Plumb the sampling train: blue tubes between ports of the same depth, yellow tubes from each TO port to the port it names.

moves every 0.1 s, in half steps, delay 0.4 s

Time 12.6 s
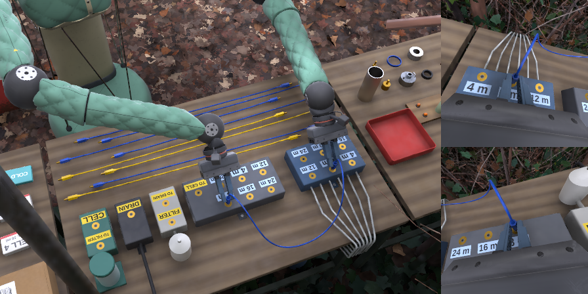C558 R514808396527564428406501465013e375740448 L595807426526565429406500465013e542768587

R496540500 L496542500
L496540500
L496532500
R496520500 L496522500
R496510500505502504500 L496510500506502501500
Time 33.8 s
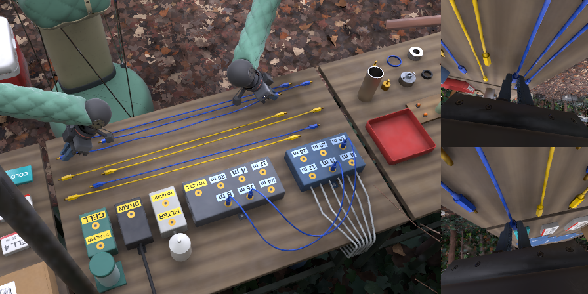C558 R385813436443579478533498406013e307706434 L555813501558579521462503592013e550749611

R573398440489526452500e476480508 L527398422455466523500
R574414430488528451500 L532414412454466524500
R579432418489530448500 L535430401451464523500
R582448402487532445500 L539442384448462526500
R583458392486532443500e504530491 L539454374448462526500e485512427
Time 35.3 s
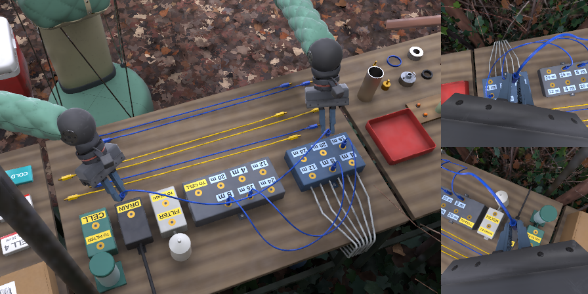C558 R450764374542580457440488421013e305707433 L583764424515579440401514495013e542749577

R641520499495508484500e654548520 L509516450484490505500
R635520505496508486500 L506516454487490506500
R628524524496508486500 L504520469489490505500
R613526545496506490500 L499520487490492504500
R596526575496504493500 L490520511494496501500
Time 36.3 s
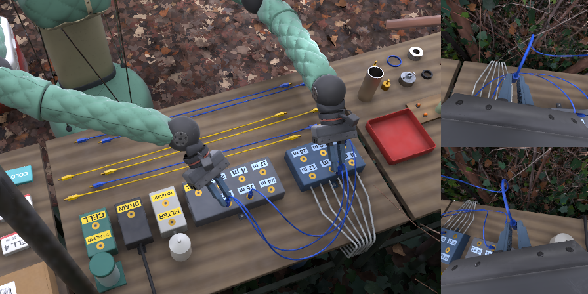C558 R516775384553565445428500430013e363721442 L587776406519565426403500475013e536758567

R556548597 L478548537
R544554579e567542539 L483554529
R529558555 L488558522
R517554534 L491554515
R507544519 L491540508
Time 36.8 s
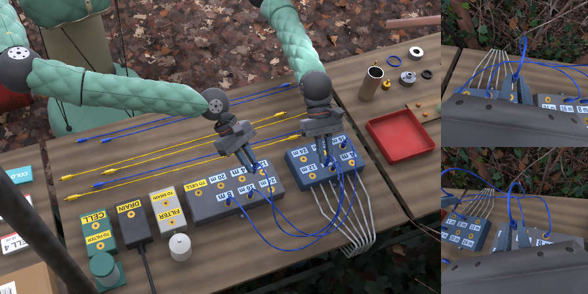C558 R534785413553565445428500430013e379725450 L582786417519564426403500475013e541765581

R504526510 L493528504
R499510506 L497508502
hold
hold
hold
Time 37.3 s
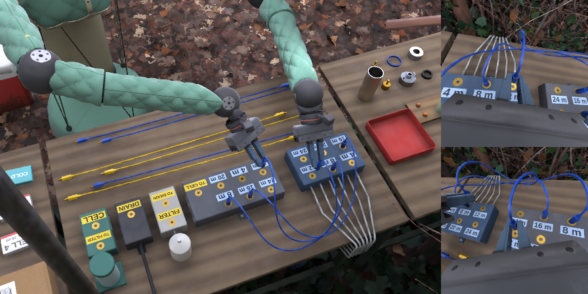C558 R539798421553565445428500430013e385732454 L581799420519564426403500475013e540770585

hold
hold
R500506504 L493504500
R501516506 L490512499
R503524505 L490522499
R502526503 L490524499
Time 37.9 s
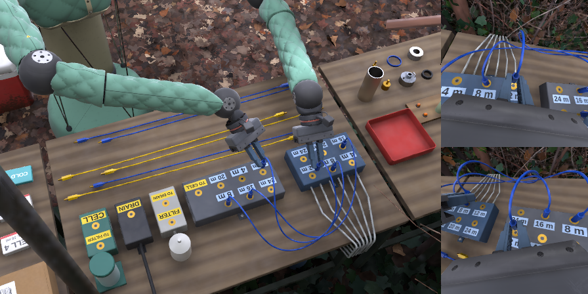C558 R539799422553565446428500430013e386732454 L581800421519564426403500475013e540771585

R499526503 L491524501
R497520502 L494518501
R497518502 L497516502502500499500
R498518501501500502500 L496518500503502501500
R498526501502500503500 L497526499506500501500
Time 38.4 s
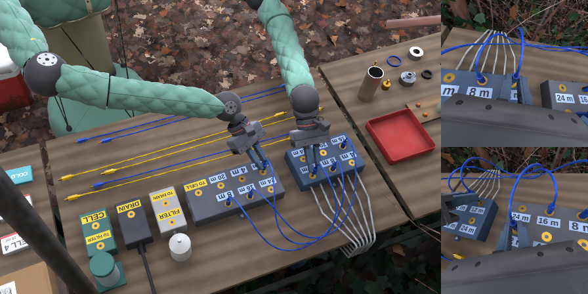C558 R541806423553565446428500430013e388737455 L579806420519565426403500475013e539773585

R498534501505500504500e524528520 L497534499507500503500
R498536501505500504500 L497536499
R498542501506500506500 L497542499507502503500
R498542501507500507500 L497540499509500504500
R498530501 L497532499509500504500
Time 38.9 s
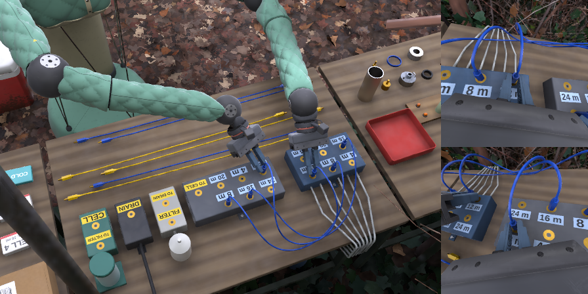C558 R541809423554564445428500430013e389739456 L579809420519565426403501475013e539774584

R498520501505500504500 L496522500507500503500
R497508502502500503500 L496510500504500502500
R497500502501500502500 L496500500503500501500
R497492502500500500500 L496494500500500500500
R497490502 L496492500
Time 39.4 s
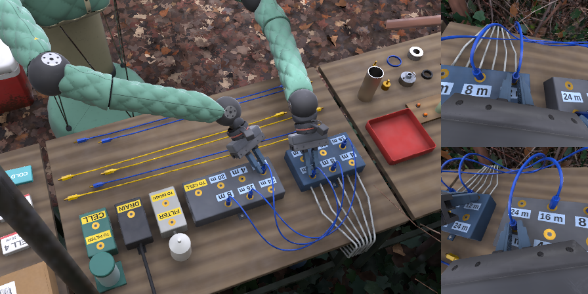C558 R541810423554564445428500430013e390740457 L579810420519564426403500475013e538776583

hold
hold
hold
hold
R495494503
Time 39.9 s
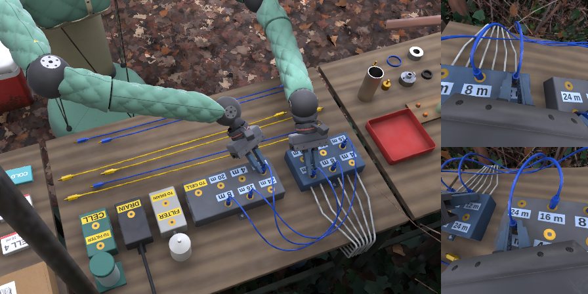C558 R541810423554564445428500430013e388739456 L579810420519565426403500475013e539775585

hold
hold
hold
R495494503500500500511 L496492500500500500514
hold
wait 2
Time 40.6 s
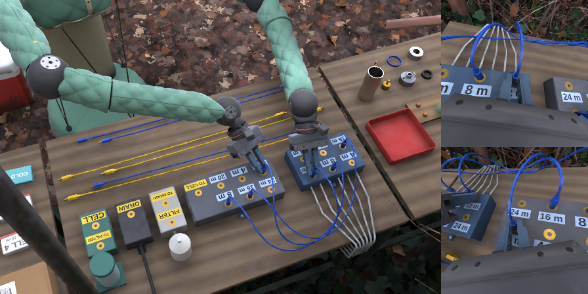C558 R541810423554564445428500430013e388739456 L579810420519565426403500475013e539775585

R497496502 L498496504
R494486506 L498488508
R486472511 L496474519
R472458520499498503500 L490456532502502499500
R451448528503496508500 L490448549507506496500
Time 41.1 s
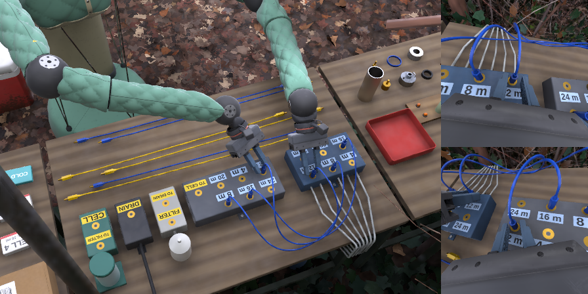C558 R540810423554564445428500430024e388738456 L579809420519565426403500475027e539775585

R428446535505492516500 L493444568515512490500
R402450535507486526500e446442470 L496450585525520487497
R380462537509480537500 L499458597534526483500
R362468536511476545497 L504466606541532479500
R355474536512474549500 L506468612545534477500
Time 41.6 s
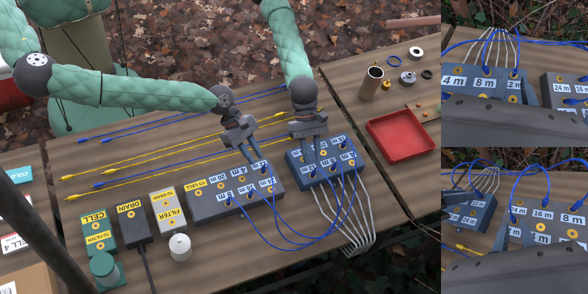C558 R531799429551568448431497428024e379729450 L577800431518568429402504479027e543770595

R355476536512472549500 L506474612546534476500
R358486537513472551500 L507482609547534478500
R359494534514472553500e454466491 L507492609549536477500
R361506535514470557500e469474496 L506504607552538474500
R362512536514468557500 L506510607554538473500
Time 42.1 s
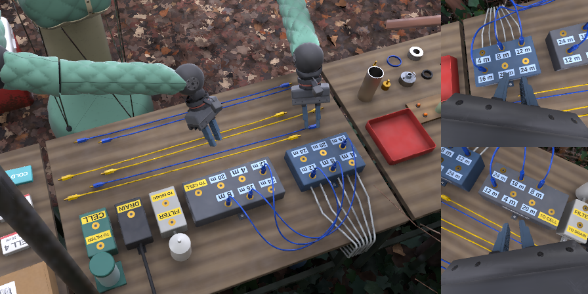C558 R497791438531587463452481414021e357711441 L579791458517586452404525511024e549757609

R361518535514468560500 L507514606554540473500
R365518532513470558500 L505516603554540473500
R363518533515470559500 L505516603553540472500
R363518533515470559500 L505516603553540472500
R373524530513470555500e506500501 L505522596550536474500
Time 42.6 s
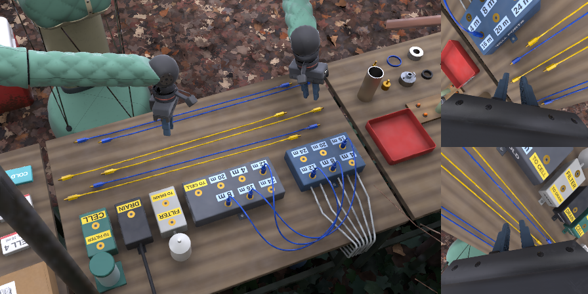C558 R460793447493597477489476404021e344703439 L581793486528595487423530556024e551749619

R388534528512474549500 L505532584546532476500
R409550521508480540500 L505548568538526481500
R426566518507484531500 L502562553529520486500e499510506
R448570511507488522500 L502566537520514490500
R465560508504492514500 L499558524512508493500
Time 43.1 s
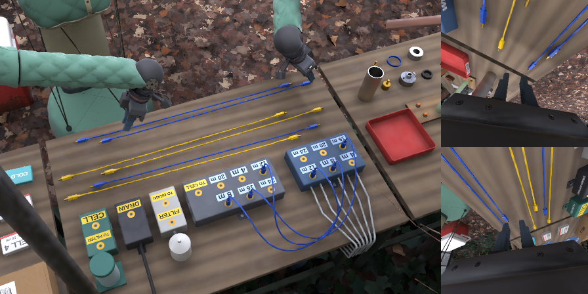C558 R428799455454586480524490403021e340701438 L582799511551585515453513587024e551746630

R478542507501496509500 L496542517507504496500
R484524505500498504500 L497524511503504498500
R492510503
R497500502500500500500 L497498502
R498498501
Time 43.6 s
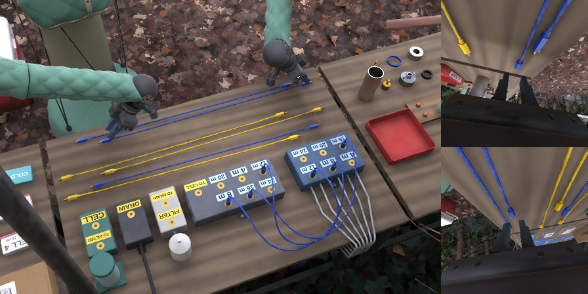C558 R415816457440577478535500406021e343709437 L583815520560577523464500593024e550749633

hold
R496500500 L500498500
R492502498 L502502503
R488508496 L506508506
R483518496 L509516506
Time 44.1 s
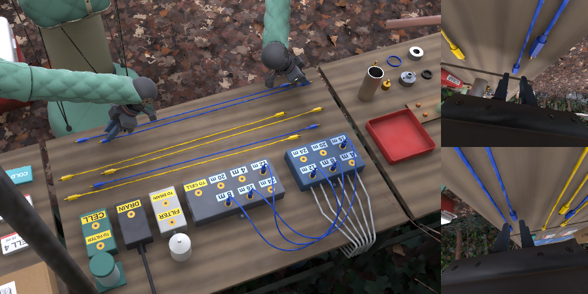C558 R414817458440577478535500406021e343710437 L583817521560577522465500594024e550749633

R485524498 L508522505500498500500
R490524499 L504522502
R497518499 L501516502
R498512501 L499510503
R498506501 L497504502
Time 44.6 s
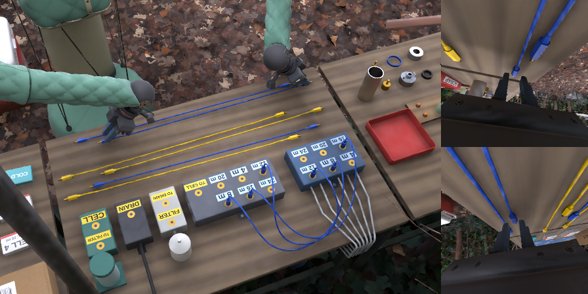C558 R412821457440577478535500406021e342713436 L585821522560577523465500594024e550750634

hold
hold
R497502502500500500479 L497500499501500502476
hold
hold
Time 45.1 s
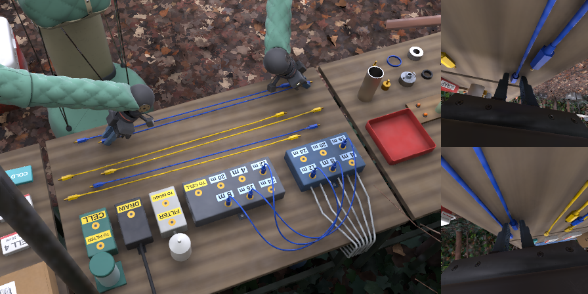C558 R412824457440577477535500406021e342714436 L586824522560577523464500593024e550751633

hold
hold
hold
R498494501 L497492502
R500484500 L494482501
